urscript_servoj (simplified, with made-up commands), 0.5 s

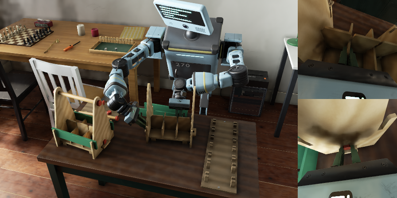R joints 114 29 -88 50 -46 75 -86, 660 -153 44, -8 74 -66, 99 11 0, 21. L joints 125 12 -105 100 -143 84 104, 617 14 70, 79 8 -61, 11 -99 1, 6. Torso joints 315. Base. Camera 1784 204 1010, -79 -24 -56, -27 96 -2
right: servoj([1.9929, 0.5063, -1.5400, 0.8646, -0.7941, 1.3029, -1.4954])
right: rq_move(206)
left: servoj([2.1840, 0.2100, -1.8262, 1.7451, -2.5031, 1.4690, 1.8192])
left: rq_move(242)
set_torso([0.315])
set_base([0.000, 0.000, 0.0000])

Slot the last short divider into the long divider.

right: servoj([1.9927, 0.5059, -1.5401, 0.8636, -0.7941, 1.3032, -1.4959])
right: rq_move(171)
left: servoj([2.1834, 0.2098, -1.8260, 1.7412, -2.5032, 1.4662, 1.8169])
left: rq_move(186)
